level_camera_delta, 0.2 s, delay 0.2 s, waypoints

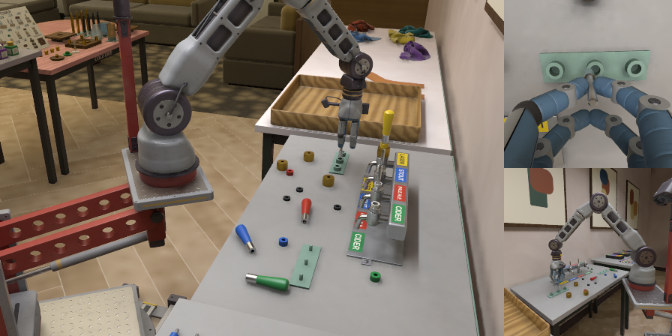R 309 622 1430, 1 100 0, 29 0 96, 2, tips 18 -6 147, 18 12 147, -18 7 146, -18 -4 146. Base. Camera 700, 1 45 89, 100 -2 0

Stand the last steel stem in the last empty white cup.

R490450410500500500498t500512495i500480491m500485493r500516492 B500500500
